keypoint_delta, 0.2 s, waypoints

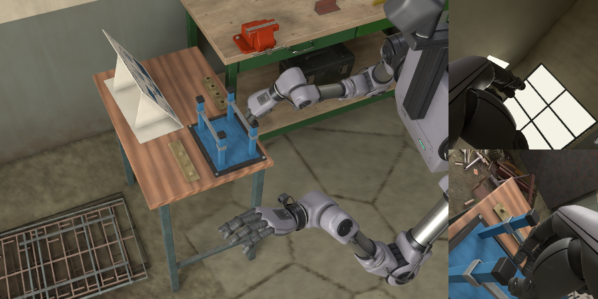R 124 1359 1300, -15 93 35, -89 3 -46, 13, tips 15 33 124, 22 65 125, 5 57 126, -11 40 66, -27 37 59. L 35 1039 605, -76 43 -49, 43 90 12, 96, tips 15 12 123, 26 -105 124, 5 -106 125, -16 -106 122, -40 -102 103. Base. Camera 1569, 1 76 65, 100 -1 0

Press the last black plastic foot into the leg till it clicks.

R493495518508513461518511468t500504500i499495500m500500500r500500500l500500500 L500500500 B500500500
